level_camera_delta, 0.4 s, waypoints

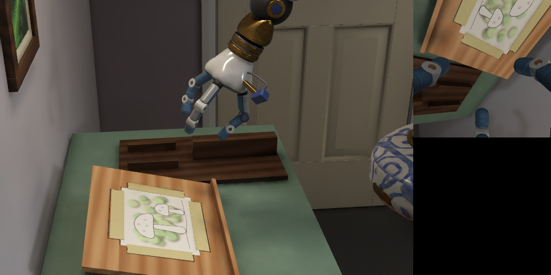R -14 483 1074, -49 87 -6, -86 -50 -9, 80, tips 0 -48 147, 41 24 146, -41 24 146. Camera 1472, 0 43 90, 100 1 0

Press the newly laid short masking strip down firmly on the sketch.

done
